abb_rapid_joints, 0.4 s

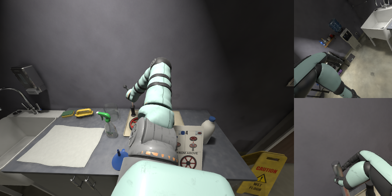R joints 26 114 -80 99 34 -59 -138, 263 -782 273, 70 -49 -53, -57 -82 0, 6, tips 13 27 104, 13 52 105, 5 38 53. L joints 10 129 21 81 156 -103 41, 350 435 658, 0 0 -100, -100 0 0, 81, tips 13 10 103, 18 -89 104, 3 -90 105. Torso joints 446. Base. Head -80 33. Camera 6 -89 699, 14 -82 -55, -99 -17 0
T_ROB_R: MoveAbsJ [26.4,114.4,-79.8,98.9,33.7,-59.2,-137.9], vmax, fine, tool0;
T_ROB_R: g_MoveTo 5.7;
T_ROB_R: Set_thumb [12.5,26.8,103.9];
T_ROB_R: Set_index [12.8,52.5,104.8];
T_ROB_R: Set_middle [5.4,37.7,53.0];
T_ROB_L: MoveAbsJ [10.3,128.7,21.2,81.1,155.7,-102.7,40.5], vmax, fine, tool0;
T_ROB_L: g_MoveTo 80.6;
T_ROB_L: Set_thumb [12.7,10.3,103.3];
T_ROB_L: Set_index [17.8,-89.0,104.3];
T_ROB_L: Set_middle [3.5,-89.5,105.3];
Set_torso [446.2];
Set_base [0.0,0.0,0.0];
Set_head [-80.2,33.4];

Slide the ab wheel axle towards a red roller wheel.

T_ROB_R: g_MoveTo 15.3;
T_ROB_R: Set_thumb [12.5,18.0,104.1];
T_ROB_R: Set_index [12.8,60.8,105.1];
T_ROB_R: Set_middle [5.4,37.3,53.6];
Set_base [0.0,0.2,0.0];
Set_head [-80.1,33.4];
